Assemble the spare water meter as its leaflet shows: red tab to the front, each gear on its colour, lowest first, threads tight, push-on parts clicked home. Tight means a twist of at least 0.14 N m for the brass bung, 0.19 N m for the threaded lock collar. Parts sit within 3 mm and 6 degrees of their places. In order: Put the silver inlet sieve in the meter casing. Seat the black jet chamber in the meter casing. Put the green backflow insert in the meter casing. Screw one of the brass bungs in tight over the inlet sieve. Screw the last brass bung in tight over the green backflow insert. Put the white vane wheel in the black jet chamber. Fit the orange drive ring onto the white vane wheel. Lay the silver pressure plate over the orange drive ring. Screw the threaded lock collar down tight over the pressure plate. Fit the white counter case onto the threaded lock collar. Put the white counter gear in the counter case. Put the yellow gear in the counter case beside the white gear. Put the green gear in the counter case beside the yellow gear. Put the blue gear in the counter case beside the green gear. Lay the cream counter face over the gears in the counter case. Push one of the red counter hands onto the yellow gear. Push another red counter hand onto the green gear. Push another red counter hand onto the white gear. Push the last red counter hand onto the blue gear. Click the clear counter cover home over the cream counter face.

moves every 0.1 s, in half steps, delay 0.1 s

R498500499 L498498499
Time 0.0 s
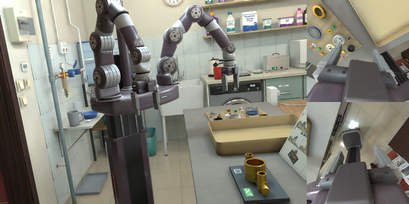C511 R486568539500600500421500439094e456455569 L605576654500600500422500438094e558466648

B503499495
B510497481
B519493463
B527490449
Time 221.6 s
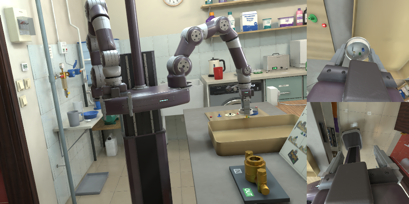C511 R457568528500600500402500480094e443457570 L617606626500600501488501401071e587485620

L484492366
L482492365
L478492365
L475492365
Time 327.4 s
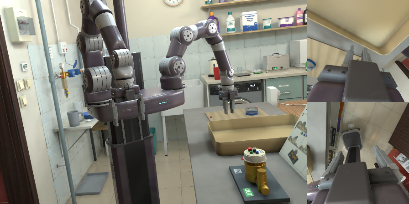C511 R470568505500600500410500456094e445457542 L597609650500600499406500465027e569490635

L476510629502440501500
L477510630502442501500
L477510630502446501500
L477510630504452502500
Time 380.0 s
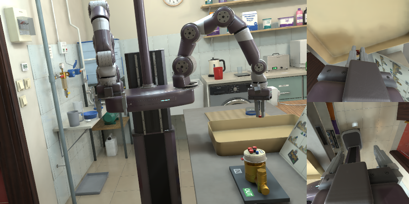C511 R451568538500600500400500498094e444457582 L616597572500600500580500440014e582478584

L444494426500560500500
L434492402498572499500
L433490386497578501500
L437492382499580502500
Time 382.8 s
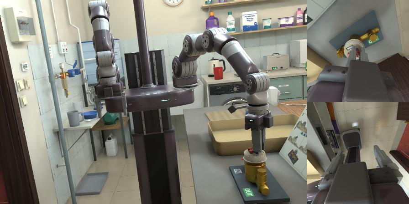C511 R451568538500600500400500498094e444457582 L579600481500600500428500430014e560502535

L499504502
L498504504
hold
hold
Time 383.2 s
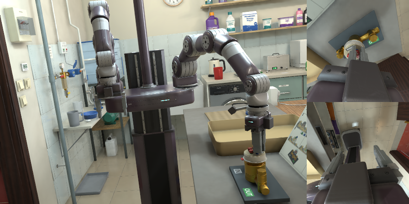C511 R451568538500600500400500498094e444457582 L579601481500600500428500430014e560503535

hold
L499500502
L499496502
hold
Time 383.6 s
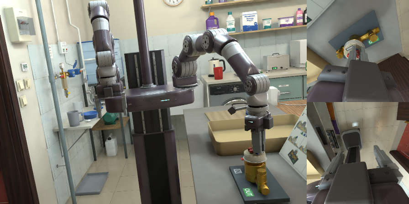C511 R451568538500600500400500498094e444457582 L579601481500600500428500430014e560503535

hold
hold
L499500502
L499502502
L499504502
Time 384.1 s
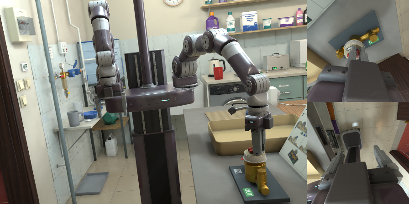C511 R451568538500600500400500498094e444457582 L579601481500600500428500430014e560503535

hold
hold
hold
L499490502
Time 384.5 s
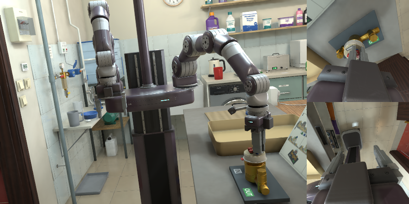C511 R451568538500600500400500498094e444457582 L579601481500600500428500430014e560503535

L499478502
L499474502
L498480504
hold
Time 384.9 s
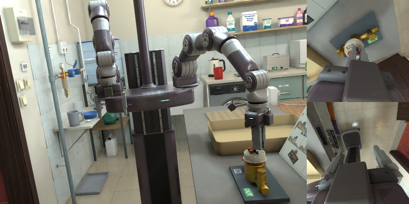C511 R451568538500600500400500498094e444457582 L579597481500600500428500430014e560500536

L499496502
hold
L499498502
hold
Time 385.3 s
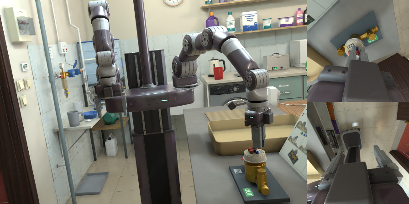C511 R451568537500600500400500498094e444457582 L579597481500600500428500430014e560500536

hold
hold
L498502504496500503500
L498506504494500503500
L501508503496500503500
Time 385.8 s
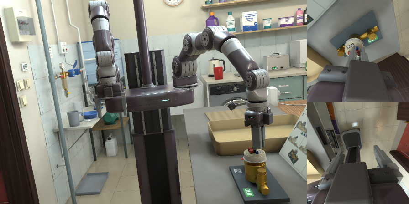C511 R451568538500600500400500498094e444457582 L579598481499600498428498431014e560500536

L501508503
L499508502
L499506502
L499506502
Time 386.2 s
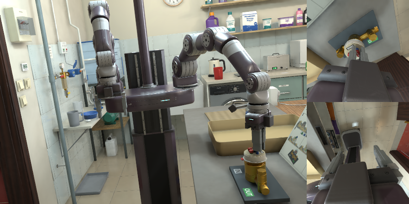C511 R451568538500600500400500498094e444457582 L579600481498600498428497431014e561501536

L499504502
L499504502
L499504502
hold
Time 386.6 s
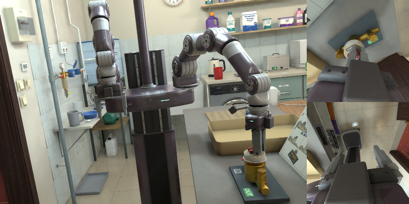C511 R451568538500600500400500498094e444457582 L579601481498600498428497431014e561502536

L498502504
hold
L498502504500500500500
hold
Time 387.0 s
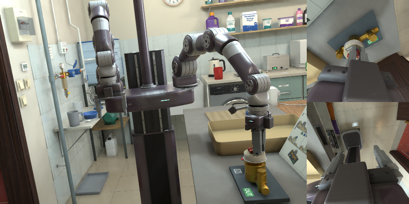C511 R451568538500600500400500498094e444457582 L579601481498600497428497430014e561502536

L500502504
hold
L500498504
L500496504
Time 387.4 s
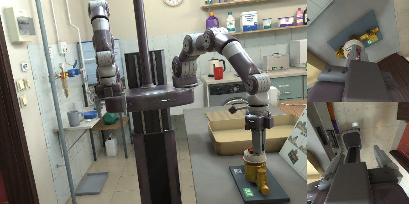C511 R451568538500600500400500498094e444457582 L579601481498600497428497430014e561502536

L499494502
hold
L499498502
hold
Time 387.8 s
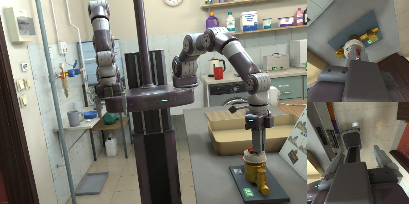C511 R451568538500600500400500498094e444457582 L579600481498600498428497431014e561502536

L499502502
L499504502
hold
hold
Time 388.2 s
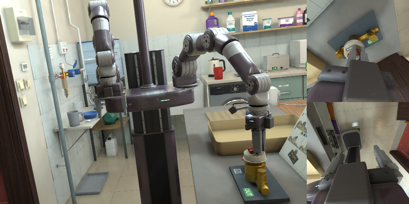C511 R451568538500600500400500498094e444457582 L579601481498600497428497430014e561502536

hold
L498490504
L498478504
L499474502
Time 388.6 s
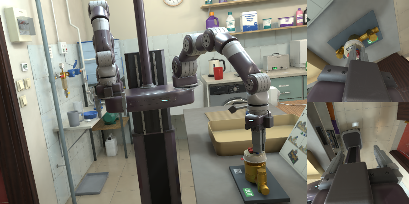C511 R451568537500600500400500498094e444457582 L579599481498600497428497430014e561500536

L499480502
L499488502
hold
hold
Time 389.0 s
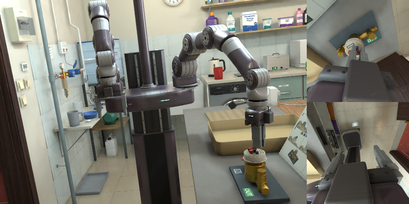C511 R451568538500600500400500498094e444457582 L579596481498600497428497430014e561499537

hold
hold
L498502504
L498508504
L496510503
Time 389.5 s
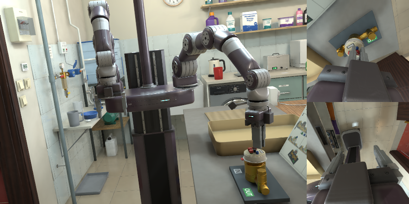C511 R451568538500600500400500498094e444457582 L579598481498600498428497430014e561500537

L497510501
L500508500
L499506502
L499504502
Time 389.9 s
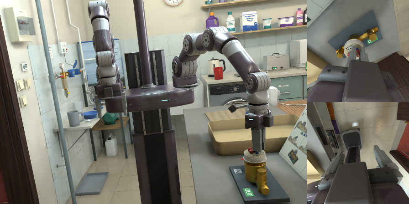C511 R451568538500600500400500498094e444457582 L579600481498600498428497430014e561501536

L499504502
L499504502
L498504504
hold
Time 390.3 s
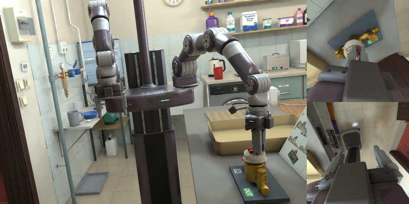C511 R451568538500600500400500498094e444457582 L579601481498600497428497430014e561502536

hold
L499498502
hold
hold
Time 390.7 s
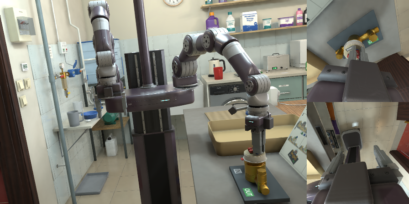C511 R451568538500600500400500498094e444457582 L579601481498600497428497430014e561502536

L499502502
L499508502
L499510502
L498512504
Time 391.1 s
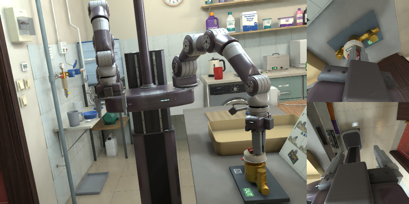C511 R451568538500600500400500498094e444457582 L579602481498600497428497431014e561503535

hold
L499514502
hold
L498512504
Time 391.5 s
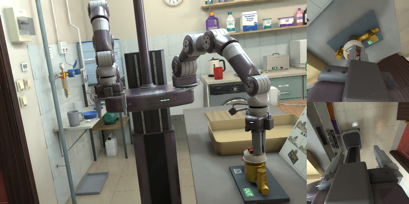C511 R451568538500600500400500498094e444457582 L579602481498600497428497431014e561503535

L498510504
L498506504
L498500504500500500510
L498500504500500500506
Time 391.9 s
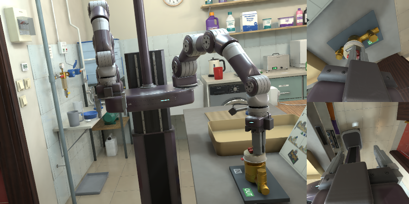C511 R451568538500600500400500498094e444457582 L579602481498600497428497431024e561503536

L499494502
L499472506
L502452517500498500500
L517460554500492500500
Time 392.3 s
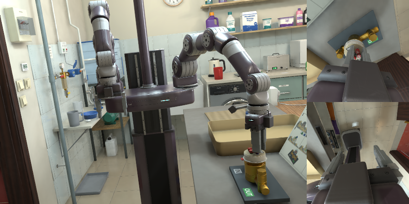C511 R451568537500600500400500498094e444457582 L580597482498600497429497430024e561498537

L531478593502484501540
L539492612502480501540
L541500620503476499540
L542502623504474500531
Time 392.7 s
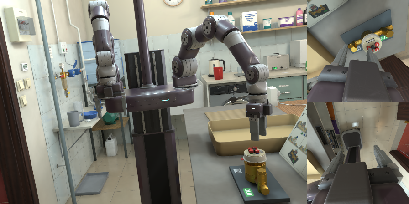C511 R451568538500600500400500498094e444457582 L588595504498600497439496421071e565487549

L540502622504472500500
L541504620503470499500
L541504620503468499500
L542502623504466500500
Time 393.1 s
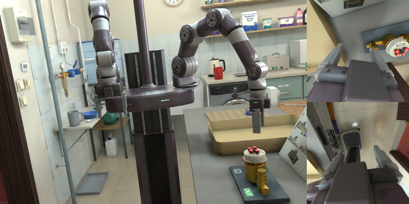C511 R451568538500600500400500498094e444457582 L598596530499600497458497409091e572481562

L541502625505464498500
L540502622504462497500
L541504620503460499500
L540504618503458499500
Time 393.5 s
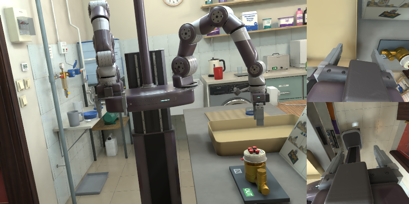C511 R451568538500600500400500498094e444457582 L607596556499600498485498401091e578478576

L538502614504460500500
L531500593504468500500
L522500566504476497500
L511500535
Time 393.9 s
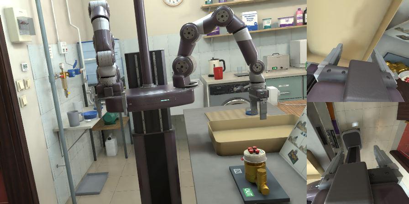C511 R451568538500600500400500498094e444457582 L615597575500600499510499400091e583478587

L502500513503496499500
hold
L498498499
hold
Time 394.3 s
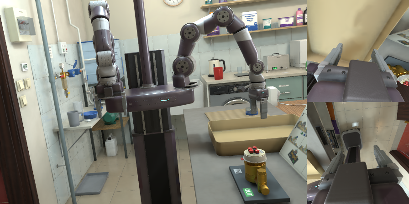C511 R451568538500600500400500498094e444457582 L615597577500600500512500401091e583478588

hold
B496500500
B486501500
L498498504 B471503500
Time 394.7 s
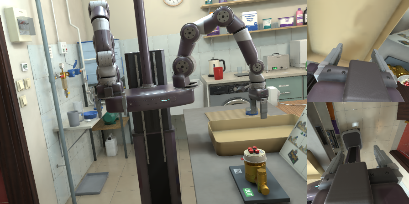C511 R451568539500600500400500497094e444457584 L615597578500600501512501401091e583478590

B457504500
B448504499
B444504499
B446505500
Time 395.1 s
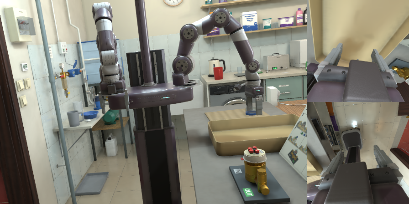C511 R452568563500600500400500498094e445457606 L616597601500600500512500401091e584478611

B452504500
B462503500
B477502500
hold
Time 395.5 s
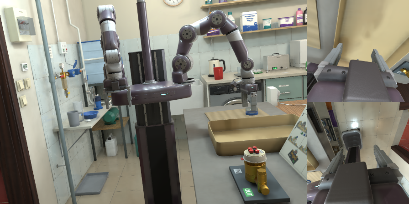C511 R453568579500600499400500498094e446457622 L617597618500600500511500401091e585478627

hold
hold
hold
hold
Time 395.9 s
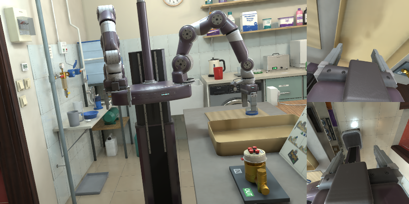C511 R453568577500600500400500498094e446457622 L617597616500600501511501401091e585478628

hold
hold
hold
hold
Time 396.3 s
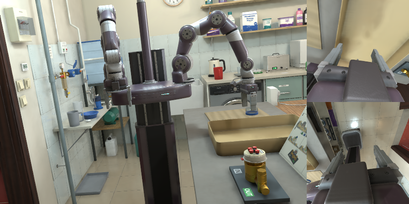C511 R453568578500600500400500498094e446457622 L617597617500600500511500401091e585478628

L505502521500492500500
L514506550500482500500
L526512581500472500500
L533514601500464500500
